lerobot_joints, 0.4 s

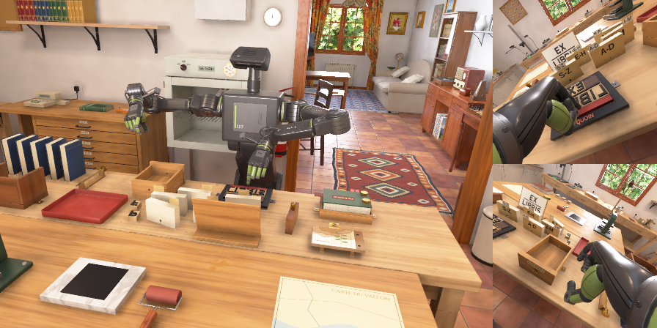R joints 134 98 -111 112 102 -65 11, 415 -395 193, 13 31 -94, 97 14 18, 30, tips 16 16 107, 16 78 108, 6 43 75, -10 40 66, -21 39 59. L joints 98 39 -111 132 29 -76 111, 458 75 50, 26 -17 -95, -97 -2 -26, 0, tips 21 -45 80, 17 -48 125, 6 -44 74, -10 -40 66, -22 -39 60. Torso joints 381. Base. Camera 1781 324 643, -92 -18 -36, -21 98 3
{"right_j1.pos": 134.4, "right_j2.pos": 97.8, "right_j3.pos": -110.7, "right_j4.pos": 111.7, "right_j5.pos": 102.1, "right_j6.pos": -64.7, "right_j7.pos": 11.4, "right_grip.pos": 31, "right_thumb_x.pos": 16.4, "right_thumb_y.pos": 16.0, "right_thumb_z.pos": 106.9, "right_index_x.pos": 15.8, "right_index_y.pos": 78.2, "right_index_z.pos": 107.9, "right_middle_x.pos": 6.4, "right_middle_y.pos": 43.3, "right_middle_z.pos": 74.6, "right_ring_x.pos": -10.1, "right_ring_y.pos": 40.0, "right_ring_z.pos": 65.9, "right_little_x.pos": -21.2, "right_little_y.pos": 39.3, "right_little_z.pos": 59.2, "left_j1.pos": 98.0, "left_j2.pos": 38.8, "left_j3.pos": -110.6, "left_j4.pos": 131.6, "left_j5.pos": 29.4, "left_j6.pos": -75.7, "left_j7.pos": 111.1, "left_grip.pos": 0, "left_thumb_x.pos": 21.3, "left_thumb_y.pos": -44.7, "left_thumb_z.pos": 80.1, "left_index_x.pos": 17.5, "left_index_y.pos": -48.3, "left_index_z.pos": 124.6, "left_middle_x.pos": 6.1, "left_middle_y.pos": -43.7, "left_middle_z.pos": 74.4, "left_ring_x.pos": -10.1, "left_ring_y.pos": -40.4, "left_ring_z.pos": 66.2, "left_little_x.pos": -22.5, "left_little_y.pos": -38.7, "left_little_z.pos": 59.6, "t1.pos": 381.0, "forward.pos": 0.0, "left.pos": 0.0, "turn_left.pos": 0.0}

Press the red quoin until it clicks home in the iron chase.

{"right_j1.pos": 134.5, "right_j2.pos": 97.6, "right_j3.pos": -110.6, "right_j4.pos": 111.5, "right_j5.pos": 102.2, "right_j6.pos": -64.9, "right_j7.pos": 11.5, "right_grip.pos": 31, "right_thumb_x.pos": 16.3, "right_thumb_y.pos": 15.6, "right_thumb_z.pos": 106.5, "right_index_x.pos": 15.5, "right_index_y.pos": 78.3, "right_index_z.pos": 107.9, "right_middle_x.pos": 6.5, "right_middle_y.pos": 43.4, "right_middle_z.pos": 74.7, "right_ring_x.pos": -10.2, "right_ring_y.pos": 39.9, "right_ring_z.pos": 65.8, "right_little_x.pos": -20.8, "right_little_y.pos": 39.4, "right_little_z.pos": 59.3, "left_j1.pos": 96.6, "left_j2.pos": 38.5, "left_j3.pos": -112.4, "left_j4.pos": 130.8, "left_j5.pos": 26.6, "left_j6.pos": -75.0, "left_j7.pos": 112.4, "left_grip.pos": 0, "left_thumb_x.pos": 21.8, "left_thumb_y.pos": -45.0, "left_thumb_z.pos": 80.5, "left_index_x.pos": 17.6, "left_index_y.pos": -47.4, "left_index_z.pos": 124.9, "left_middle_x.pos": 6.1, "left_middle_y.pos": -43.6, "left_middle_z.pos": 74.7, "left_ring_x.pos": -10.0, "left_ring_y.pos": -40.5, "left_ring_z.pos": 66.2, "left_little_x.pos": -22.1, "left_little_y.pos": -38.6, "left_little_z.pos": 60.0, "t1.pos": 379.3, "forward.pos": 0.1, "left.pos": 0.2, "turn_left.pos": 0.0}
